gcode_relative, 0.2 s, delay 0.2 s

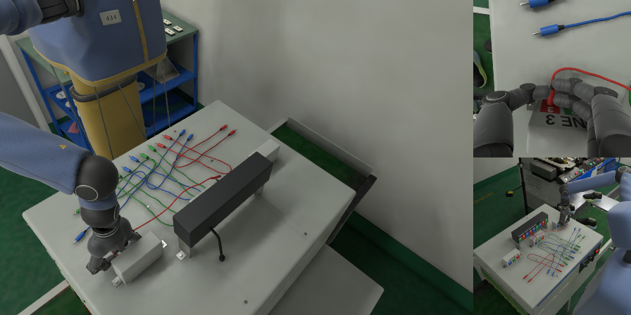R 728 -489 19, -7 -1 -100, -6 100 0, 2, tips 0 -14 158, 15 9 160, -15 12 160. Base. Camera 1172 -600 887, -40 54 -74, 73 67 9

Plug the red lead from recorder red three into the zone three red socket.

G91 G1 X-2.9 Y-0.2 Z-0.5 A0.0 B0.0 C0.0 S0.0
M100 (base) 0.2 0.0 0.1
